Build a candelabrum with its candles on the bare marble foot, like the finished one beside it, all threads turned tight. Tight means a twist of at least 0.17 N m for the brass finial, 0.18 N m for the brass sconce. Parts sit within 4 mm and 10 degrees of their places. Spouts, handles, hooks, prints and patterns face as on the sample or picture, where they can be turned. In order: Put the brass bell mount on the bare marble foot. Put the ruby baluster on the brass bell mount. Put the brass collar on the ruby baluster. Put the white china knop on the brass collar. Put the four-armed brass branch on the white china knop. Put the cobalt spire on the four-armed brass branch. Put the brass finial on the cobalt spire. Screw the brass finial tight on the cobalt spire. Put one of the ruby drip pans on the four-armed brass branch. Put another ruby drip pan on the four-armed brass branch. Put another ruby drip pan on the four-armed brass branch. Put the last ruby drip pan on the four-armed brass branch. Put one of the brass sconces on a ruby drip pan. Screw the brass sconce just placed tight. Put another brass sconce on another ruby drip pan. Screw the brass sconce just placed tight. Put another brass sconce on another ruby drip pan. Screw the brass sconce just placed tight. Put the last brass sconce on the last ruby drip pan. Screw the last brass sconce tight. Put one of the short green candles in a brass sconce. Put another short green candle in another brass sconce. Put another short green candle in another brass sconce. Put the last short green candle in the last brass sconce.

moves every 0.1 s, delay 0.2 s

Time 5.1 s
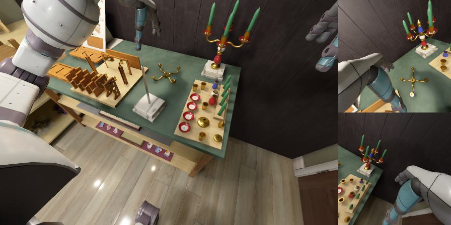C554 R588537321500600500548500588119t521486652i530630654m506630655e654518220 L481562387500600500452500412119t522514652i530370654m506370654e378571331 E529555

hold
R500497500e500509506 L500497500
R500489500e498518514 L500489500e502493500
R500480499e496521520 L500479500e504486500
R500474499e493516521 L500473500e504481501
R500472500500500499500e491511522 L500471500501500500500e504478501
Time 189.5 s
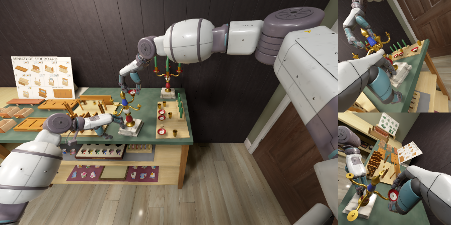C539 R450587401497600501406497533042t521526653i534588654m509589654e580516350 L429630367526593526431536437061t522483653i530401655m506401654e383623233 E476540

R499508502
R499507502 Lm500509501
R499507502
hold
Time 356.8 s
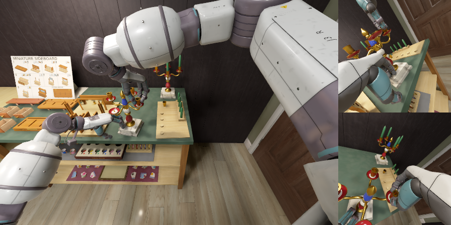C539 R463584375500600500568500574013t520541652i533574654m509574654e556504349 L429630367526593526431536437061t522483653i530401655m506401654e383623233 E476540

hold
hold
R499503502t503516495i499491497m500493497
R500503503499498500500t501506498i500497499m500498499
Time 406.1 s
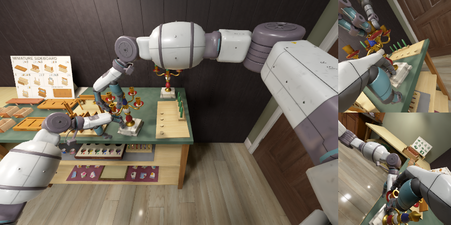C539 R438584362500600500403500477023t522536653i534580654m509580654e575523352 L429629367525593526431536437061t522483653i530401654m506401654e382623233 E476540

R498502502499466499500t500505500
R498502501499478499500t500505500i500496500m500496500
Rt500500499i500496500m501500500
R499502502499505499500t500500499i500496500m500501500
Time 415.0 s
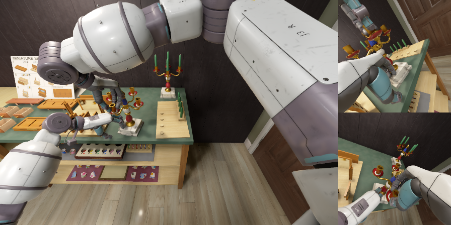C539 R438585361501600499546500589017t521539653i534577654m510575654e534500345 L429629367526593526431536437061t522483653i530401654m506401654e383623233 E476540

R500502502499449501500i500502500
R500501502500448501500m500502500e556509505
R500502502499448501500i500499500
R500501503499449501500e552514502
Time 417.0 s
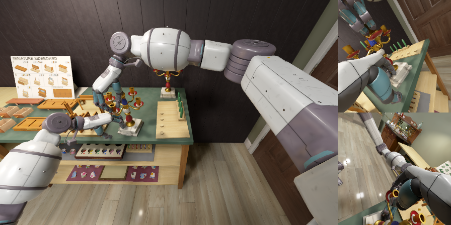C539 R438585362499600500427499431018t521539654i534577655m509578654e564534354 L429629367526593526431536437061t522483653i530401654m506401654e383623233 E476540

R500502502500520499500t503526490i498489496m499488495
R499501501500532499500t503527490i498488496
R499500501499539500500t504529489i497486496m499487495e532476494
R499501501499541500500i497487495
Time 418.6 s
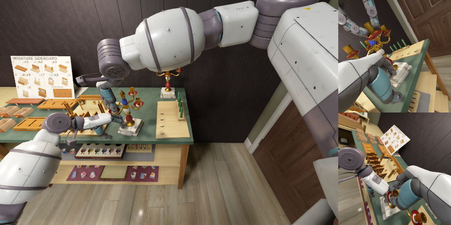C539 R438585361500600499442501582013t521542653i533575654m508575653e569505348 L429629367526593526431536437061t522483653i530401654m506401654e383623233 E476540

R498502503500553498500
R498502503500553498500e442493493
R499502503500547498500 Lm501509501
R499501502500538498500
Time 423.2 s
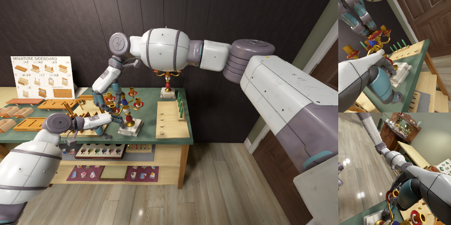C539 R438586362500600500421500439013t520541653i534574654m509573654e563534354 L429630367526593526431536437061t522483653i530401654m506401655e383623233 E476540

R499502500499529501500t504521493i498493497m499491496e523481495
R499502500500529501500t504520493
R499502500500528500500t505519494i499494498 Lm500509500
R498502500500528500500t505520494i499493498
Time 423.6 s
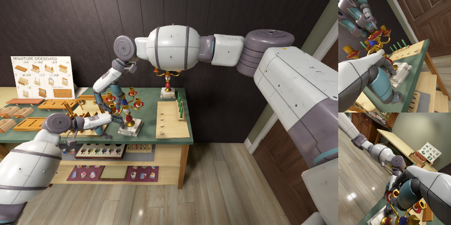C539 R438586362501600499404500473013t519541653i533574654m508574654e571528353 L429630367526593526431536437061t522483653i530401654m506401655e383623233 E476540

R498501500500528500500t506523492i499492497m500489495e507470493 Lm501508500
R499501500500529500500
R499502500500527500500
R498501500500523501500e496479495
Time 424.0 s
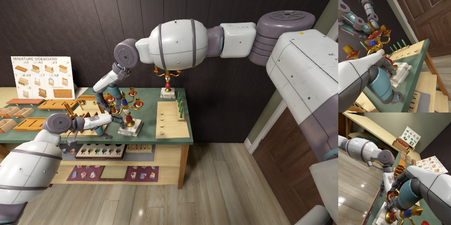C539 R438586362501600500401501511013t518541652i534574653m509574654e576517350 L429630367526593526431536437061t522483653i530401654m506402654e383622233 E476540

R499501500500517501500t508523492
Ri498492498m499487495
R499501501t509523492
R498501501499501499500
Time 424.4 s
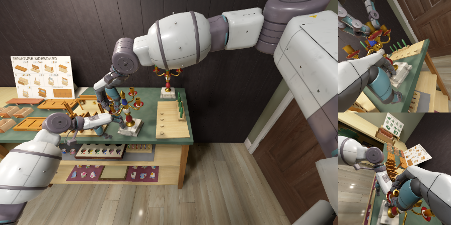C539 R438585361500600500408500538012t517542652i534574653m509575654e575508348 L429630367526593526431536437061t522483653i530401654m506401654e383623233 E476540

hold
Rt510522493
R499501501500501500500t509520494i498493497m500489495
Rt504509498i499497499m500495498
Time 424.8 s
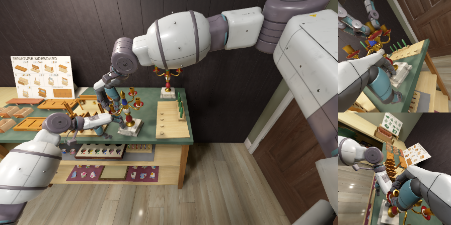C539 R438585361500600500408500539012t517542652i534574654m509575655e575508348 L429630367526593526431536437061t522483653i530401654m506401654e383623233 E476540

R499502501t499500500i500501500m499500500
R499502501500492500500t500499500m499500500 Lm500508501
R499502501500479500500i500501500m500501500
R499502502499470500500t501500500i500501500e505532507
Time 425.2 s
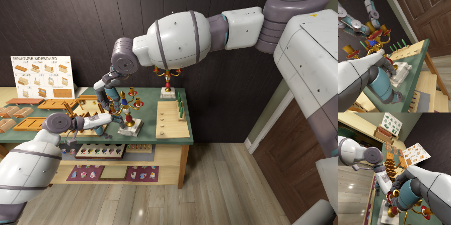C539 R438585361500600500408500539015t516540652i534575654m508576655e575508348 L429630367526593526431536437061t522483653i530401654m506401654e383623233 E476540

R499502503499467500500t501499500i500502500m501502500e501550511
R499503503499466500500t501499499m500502499e495557511
R499502504499466500500t504500501i500499501m500499500 Lm500509501
R499503503499467499500t504500501i500497501m500499500
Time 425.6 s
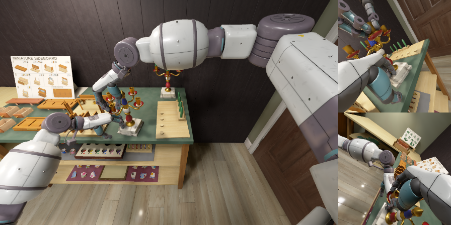C539 R438585361500600500400500499019t517538653i534576654m509578655e576519351 L429629367526593526431536437061t522483653i530401654m506401655e382623233 E476540

R498500503500472500500t503499501m501500500
R499502502500484500500t501501500i500497500m500499500
Rt501513497i499495498m500495498e496499500
Rt503526492i498490496m499488496
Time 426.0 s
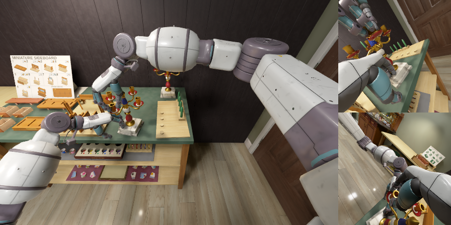C539 R438584361500600500408500461019t521537654i534575655m509578655e571532353 L429628367526593526431536437061t522483653i530401654m506401654e382622233 E476540

R499502502499500499500t503526491i498489495m499488495
Ri498488496m499488495
hold
R498501502500500500500t503527490i498487495m500487494 Lm501508500
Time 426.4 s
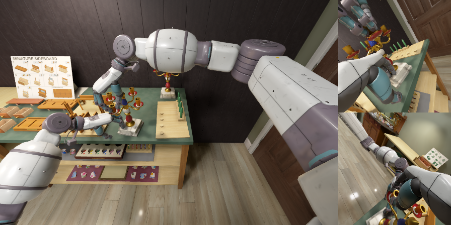C539 R438585362500600500410500457013t521541653i534572654m508576654e570534354 L429630367526593526431536437061t522483653i530401654m505401655e382623233 E476540

hold
R498501502500505500500
R498501502500511500500t502526491i497489496m499488495
R499501502500515500500
R499501502500516500500t503524491i497490496
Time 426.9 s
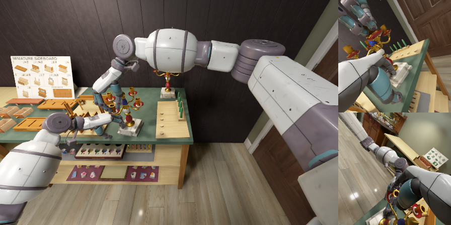C539 R438585361500600500409500459012t521541653i534572654m509575654e570533353 L429630367526593526431536437061t522483653i530401654m506401654e383623233 E476540

R499501502500516500500t504525491i498489496
R499501503500516500500t506528490i498488496m499485494e509485497
R499501503500516500500t507531488i498487495m499483493
R499501503500515500500t508532487i497487495m499482492 Lm500509501
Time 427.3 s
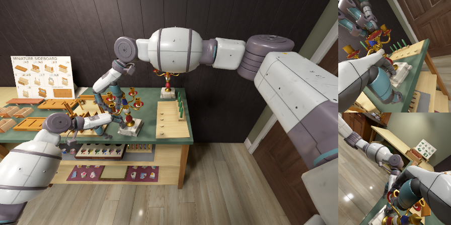C539 R438585361500600500402500479012t518541653i533571654m509576654e574530353 L429630367526593526431536437061t522483653i530401654m506401654e383623233 E476540

R499501503500513500500i497488495
R499501503500509500500t510531488
R499501503500506500500t510530489i497489496m498483492
R499501503500506500500t511529489i497490496
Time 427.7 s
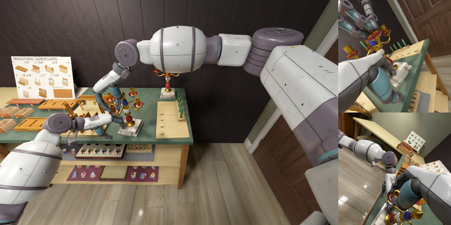C539 R438586361500600500400500499011t517541652i534570653m510577655e576526352 L429630367526593526431536437061t522483653i530401654m506401654e383623233 E476540

R499501504500506500500t511528489
R499501504500506500500t511528490e501492499
R499501504500506499500i498490496m499484493
R500501504500506499500
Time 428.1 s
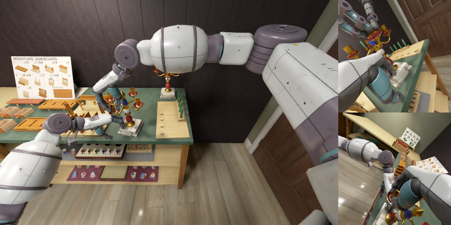C539 R438586361500600500400500507011t517541652i534570654m508577654e577524352 L429630367526593526431536437061t522483653i530401654m506401654e383623233 E476540

R500501503500506500500
R499502502500499500500t512527490 Lm501510501
hold
hold
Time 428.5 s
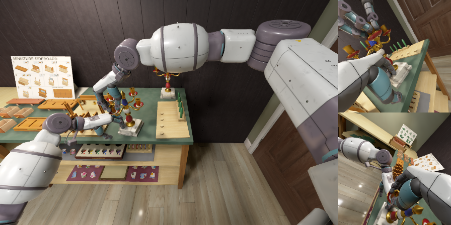C539 R438586361500600500401500514011t517542652i534570654m508577654e577522351 L429630367526593526431536437061t522483653i530401654m506401654e383623233 E476540

hold
hold
R499501503499506500500 L501517500
R500501504499512499500t513527490
R500501503500515499500 Lm500509500
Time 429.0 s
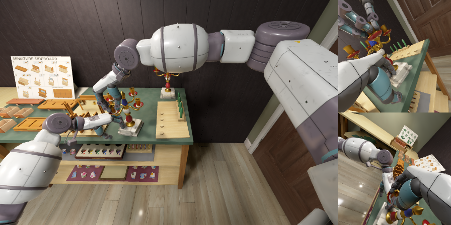C539 R438586361500600500401500511011t518542652i534570654m508576654e577523351 L428630367526593526431536437061t522483653i530401654m506401655e383623233 E476540

R500501503500514500500e499488498
R500501503500510500500
hold
hold
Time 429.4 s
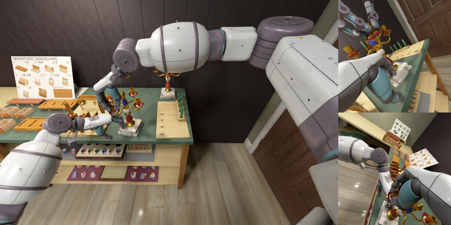C539 R438586362500600499404500527011t518542652i535570654m508576654e577520351 L429630367526593526431537437061t522483653i530401654m506401654e383623233 E476540

hold
R499501504t507514496i498494498m500492497
R499501505t500501500i500499500m500499500
Rt500499500i500501500m500501500
hold
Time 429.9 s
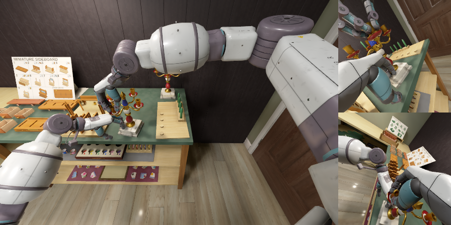C539 R438587362500600500405500530011t517542652i535571654m508577655e577519351 L429631368526593526431536437061t522483653i530401654m505401654e383623233 E476540

R500502504t501500500i500501500m500501500
R500501504i499501500m500501500 Lm501509501
R500493503t501496500i499505500m500505500
R500483503t503493500i500510500m500506500
R499471503500501500500t504493500i499510499m501504500
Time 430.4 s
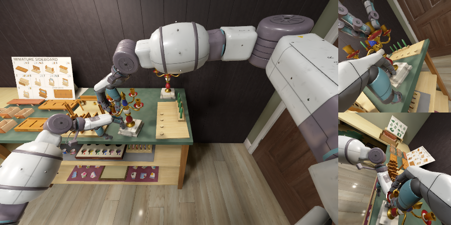C539 R438587362500600500405500531016t517539653i535573654m508578655e577519351 L429631368526593526431536437061t522483653i530401654m506401654e383623233 E476540

R500465505500503500500t503497500i498508499m501501500e500482496
R503470513500509500500i499502500e502480495
R506480522500515500500i500499501e502482495
R508493526499519499500i500497501
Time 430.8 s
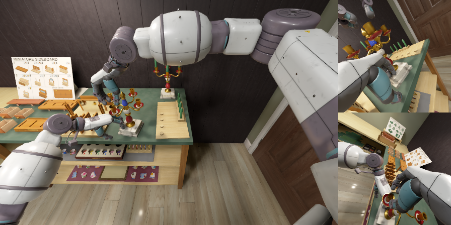C539 R438576363500600500406500533031t521532653i534584654m509583655e577515350 L428631368526593526431536437061t522483653i530401654m506401654e383623233 E476540

R508498527500520500500
R507502527500521500500i500499500
R507505526500520500500
R507514524500518499500e495497500
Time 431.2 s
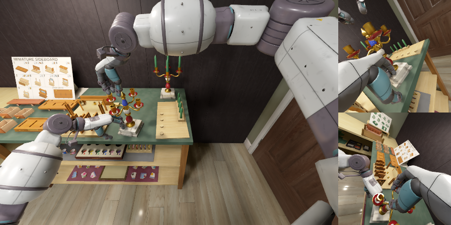C539 R441570371500600499416500554029t521533653i534583655m509583655e578510348 L428631368526593526431537437061t522483653i530401654m506401654e383623233 E476540

R506524520501515499500e495500501
R503528513501509499500
R500526506
R499517503500501500500
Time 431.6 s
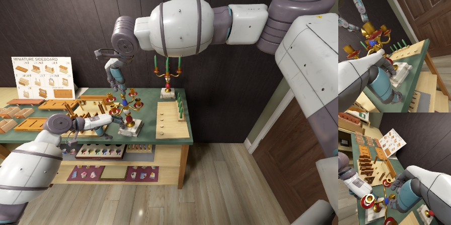C539 R444573379500600499431501572029t521533653i534583655m509583655e577509348 L428631368526593526431537437061t522483653i530401654m506401654e383623233 E476540

hold
R499502502
Rt500501500i500498500m500498500
Rt500504500i500494500m500494500
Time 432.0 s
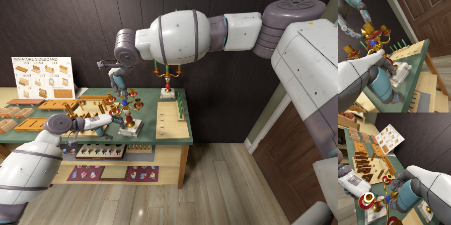C539 R445581381500600500435500576029t521533653i534583655m509583655e576512349 L428631368526593526431537437061t522483653i530401654m506401654e383623233 E476540

Rt500508500i500491500m500491500
Rt500510500i500494500m500495500
Rt500501500i500498499m500499499
Rt501509496i498494497m500494496 Lm500509500
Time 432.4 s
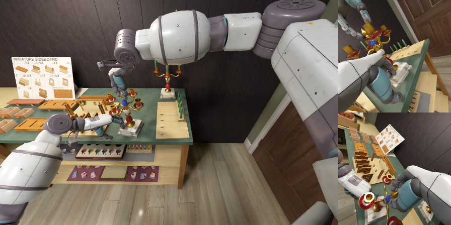C539 R445581381500600500435500576021t521536653i534578655m509578655e576512349 L428631368526593526431537437061t522483653i530401654m506401654e383623233 E476540

Rt503522491i498487495m499488494
Rt504530488i497483494m499484493
hold
Rt503529489i497482494m499484494 L500516500
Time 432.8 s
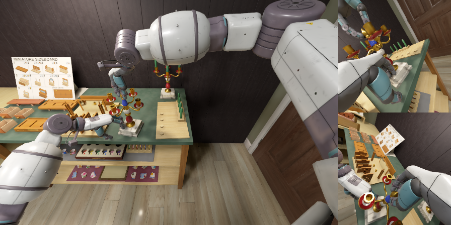C539 R445581381500600500435500576015t522541652i534576654m509576654e576512349 L429631368526593526431537437061t522483653i530401654m506401654e383623233 E476540

hold
Lm501509501
Rt504530488m500485493
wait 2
R499501502t501516495i498491497m500492497
R498501502t499500500i499500500m499500500
Rt500499500i500501500
Rm500501500 Lm500509501
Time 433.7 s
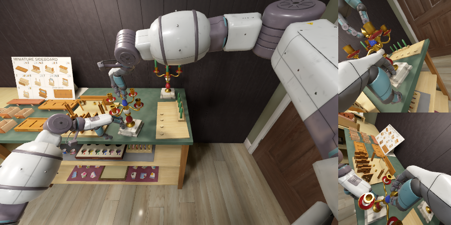C539 R445581381500600500435500576013t522541652i535575654m509575654e576512349 L428631368526593526431536437061t522483653i530401654m506401654e383623233 E476540

Ri500501500
R499502502500498500500t500500499m500501500
R499502502500492500500t500498500i500502500m500503500
R499502503500485500500t500503500i499497499m501498499
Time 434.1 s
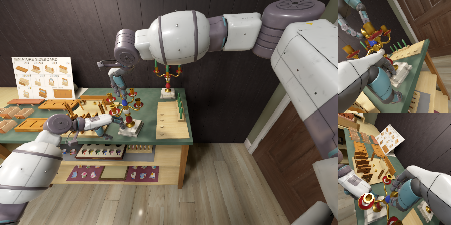C539 R444581381500600500435500576017t521539652i535577655m508576655e576512349 L428631368526593526431536437061t522483653i530401654m506401654e383623233 E476540

R499502503500481500500t501512498i498493498m501493498e509507500
R499501503500482500500t502516496i498491498m500491497
R499501503499488500500t502518494i498491497m499491496
Rt501521493i498489497m499490496
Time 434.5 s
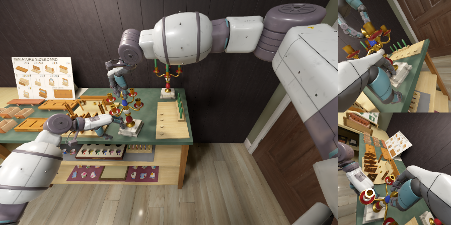C539 R444581382500600501421500561016t522540653i533576654m509576654e578514349 L428631368526593526431536437061t522483653i530401654m506401654e383623233 E476540

Rt500523492i498488496m500490495
Rt500524492i499487496m500489496
Rt500526490i498486495m500488495
R499502502500503500500t501531488i498484494m499486494
R499502502500509500500t501533487i497483494m499485493
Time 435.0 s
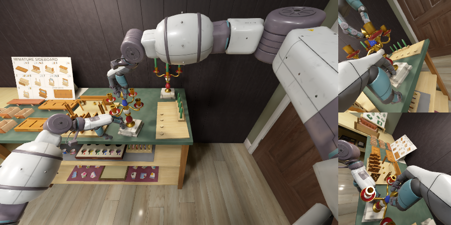C539 R444581382500600500417500555014t523540653i534576654m509574654e579515350 L428631368526593526431536437061t522483653i530401654m506401654e383623233 E476540

R499502502500514500500e494491499 Lm500508501
R498502502500516500500
R499502502500516500500t503533486
R499502503500515500500
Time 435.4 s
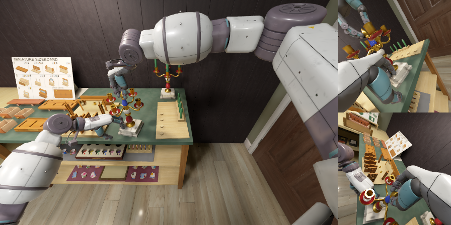C539 R444581382500600500425500566013t521541653i534574654m508575654e578514349 L428631368526593526431536437061t522483653i530401654m506401654e383623233 E476540

R499502503500515499500 Lm501509501
R499502503500516499500e487492500
R499502503500516499500t507532487i497486495
R499502503500516500500 Lm501509500
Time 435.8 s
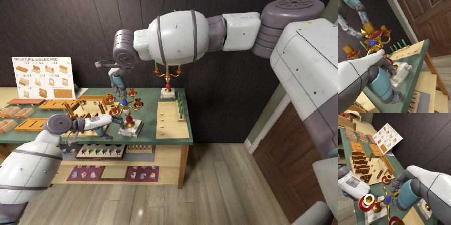C539 R444581381500600500441500581013t518541652i534573654m508575654e575511350 L428631368526593526431536437061t522483653i530401654m506401655e383623233 E476540

R500502504500516500500t509531488i497488495e488494500
R500502503499516500500e487491499
R500502503499514499500t511530488
R500502503500510499500
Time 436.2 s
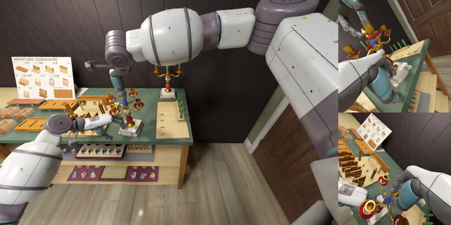C539 R444581381499600500460499591012t516541652i534572654m508576655e571509350 L429631368526593526431536437061t522483653i530401654m506401654e383623233 E476540

R500502503500507499500
R501502503500506499500t512530488i498489496
R501502503499506499500
R500502503499506500500t513530488 Lm500510500
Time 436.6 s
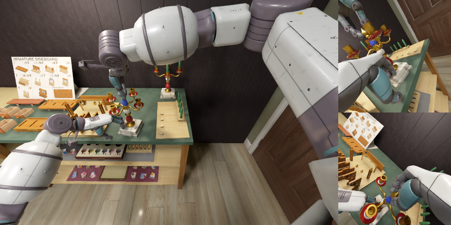C539 R444581381500600500472500596012t516541652i534572654m508576655e567507349 L429631368526593526431536437061t522483653i530401654m506401654e383623233 E476540

R500502503499506500500
R500502503500506500500
R500502503500506499500
R500502503500506499500t513529488
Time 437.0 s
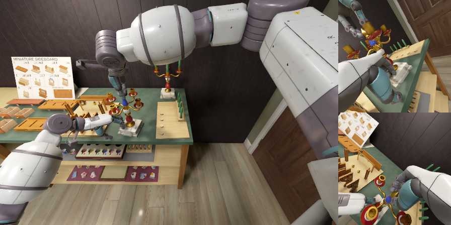C539 R444581381500600500479500598012t517542652i535572654m508576655e565506349 L429631368526593526431536437061t522483653i530401654m506401654e383623233 E476540

R500502503499506499500 Lm500510501
R500502503499506500500
R500502503499505500500t514530488i496488495
hold
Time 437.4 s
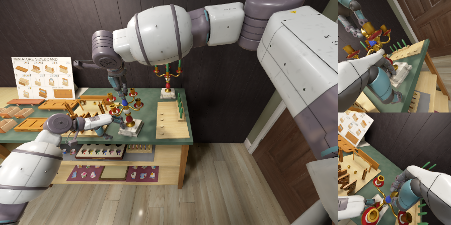C539 R444581381500600500486500599012t517542652i535573654m508576654e563506349 L429631368526593526431536437061t522483653i530401654m506401654e383623233 E476540

hold
Rt511523492i498490496m499487494
Rt504508498i499496499m500495498
R500502504t500499500i501500500m501500500
Ri500501500m500501500
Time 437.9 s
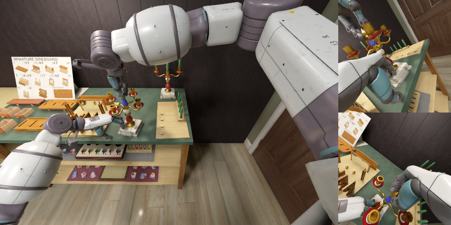C539 R444581381500600500489500599012t518541652i535573654m508576654e562506350 L429631368526593526431536437061t522483653i530401654m505401654e383623233 E476540

Rt501500500i500501500m500501500 Lm501510500
Ri499501500m500502500
Rt501499500i499503500m500503500
Rt502495500i499508500m500506500
Rt503493500i499509500
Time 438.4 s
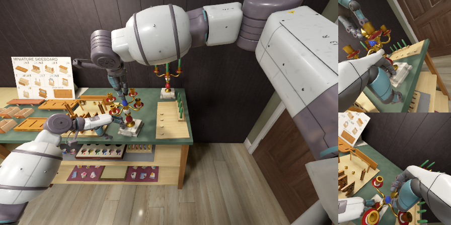C539 R444581382500600500489500599018t517538652i535575654m508577655e561506349 L429631368526593526431536437061t522483653i530401654m506401654e383623233 E476540

Rt504494500i500506500
Rt502498501
Lm501509501
Rm501500500
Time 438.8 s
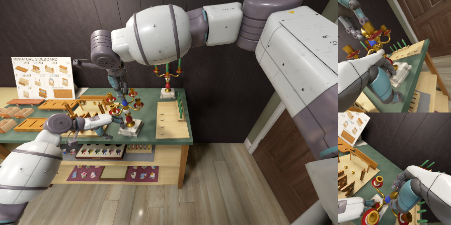C539 R444581382500600500490500599031t520532653i534584654m508583655e561506349 L429631368526593526431536437061t522483653i530401654m506401654e383623233 E476540

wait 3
R499500502
R499493502 Lm500509500
R499484502500499500500e502490497
R501478506500494500500e510489496
